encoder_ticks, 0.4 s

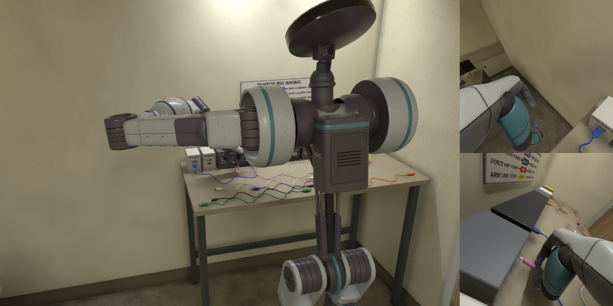R joints 81 -13 -86 29 44 -100 137, 830 79 35, 11 0 -99, -2 -100 0, 0, tips 24 47 133, 28 66 135, 9 55 79. L joints 87 58 -83 106 43 -96 125, 725 383 218, 25 -7 -96, -29 -96 0, 11, tips 24 -36 133, 26 -81 135, 9 -55 92. Torso joints 556. Base. Camera -950 515 817, 91 -21 -36, -23 -97 -2
2965,1902,1066,2375,2544,910,3602,0,24,47,133,28,66,135,9,55,79,3034,2705,1103,3254,2538,955,3469,11,24,-36,133,26,-81,135,9,-55,92,556,0,0,2048

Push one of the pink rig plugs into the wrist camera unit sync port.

2966,1903,1067,2382,2544,906,3605,0,25,53,130,29,60,131,9,56,79,3034,2706,1103,3254,2538,955,3469,11,24,-36,133,26,-80,135,9,-55,93,556,0,0,2048
